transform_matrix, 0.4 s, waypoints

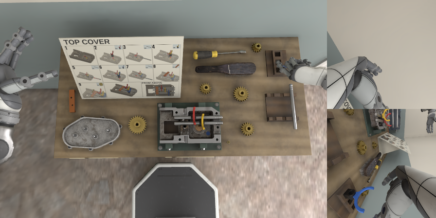R 657 -431 134, 76 1 -65, 1 100 2, 58, tips 10 0 134, 16 102 136, 7 47 80, -11 43 71. L 549 347 510, 60 -80 9, -80 -60 3, 104, tips 9 10 133, 25 -112 135, 7 -113 135, -11 -113 131. Base. Camera 318 53 1051, 18 1 -98, -1 -100 -1
right matrix: -0.645 0.012 0.764 0.657 0.025 1.000 0.006 -0.431 -0.763 0.023 -0.645 0.134; gripper: 0.058; thumb: 0.010 0.000 0.134; index: 0.016 0.102 0.136; middle: 0.007 0.047 0.080; ring: -0.011 0.043 0.071
left matrix: -0.030 -0.802 0.597 0.549 0.085 -0.597 -0.798 0.347 0.996 0.027 0.086 0.510; gripper: 0.104; thumb: 0.009 0.010 0.133; index: 0.025 -0.112 0.135; middle: 0.007 -0.113 0.135; ring: -0.011 -0.113 0.131
base: 0.000 0.000 0.000

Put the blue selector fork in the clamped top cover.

right matrix: -0.648 0.006 0.762 0.664 0.006 1.000 -0.002 -0.434 -0.762 0.003 -0.648 0.094; middle: 0.007 0.047 0.079; ring: -0.010 0.043 0.071
left matrix: -0.031 -0.802 0.596 0.549 0.085 -0.596 -0.798 0.347 0.996 0.026 0.087 0.510
